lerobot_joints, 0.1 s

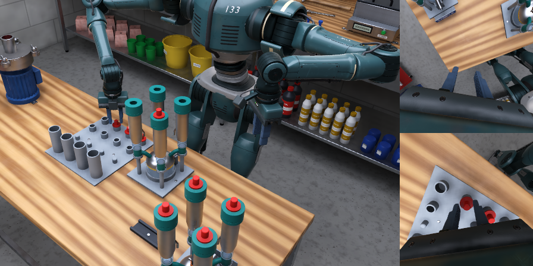R joints 75 67 -121 116 -119 54 16, 317 -312 47, 0 0 -100, -69 73 0, 31. L joints 109 77 -104 124 -84 91 -171, 357 322 306, 0 0 -100, -62 -79 0, 38. Torso joints 473. Base. Camera 1140 658 949, -65 -45 -61, -59 81 4
{"right_j1.pos": 75.4, "right_j2.pos": 67.0, "right_j3.pos": -120.7, "right_j4.pos": 115.5, "right_j5.pos": -118.8, "right_j6.pos": 54.4, "right_j7.pos": 16.1, "right_grip.pos": 28, "left_j1.pos": 108.9, "left_j2.pos": 76.9, "left_j3.pos": -104.3, "left_j4.pos": 124.0, "left_j5.pos": -84.2, "left_j6.pos": 91.1, "left_j7.pos": -171.5, "left_grip.pos": 34, "t1.pos": 473.3, "forward.pos": 0.0, "left.pos": 0.0, "turn_left.pos": 0.0}

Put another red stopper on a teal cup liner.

{"right_j1.pos": 74.5, "right_j2.pos": 66.3, "right_j3.pos": -120.8, "right_j4.pos": 114.6, "right_j5.pos": -119.4, "right_j6.pos": 53.5, "right_j7.pos": 16.5, "right_grip.pos": 28, "left_j1.pos": 108.9, "left_j2.pos": 76.9, "left_j3.pos": -104.3, "left_j4.pos": 124.0, "left_j5.pos": -84.2, "left_j6.pos": 91.1, "left_j7.pos": -171.5, "left_grip.pos": 34, "t1.pos": 473.3, "forward.pos": 0.0, "left.pos": 0.0, "turn_left.pos": 0.0}
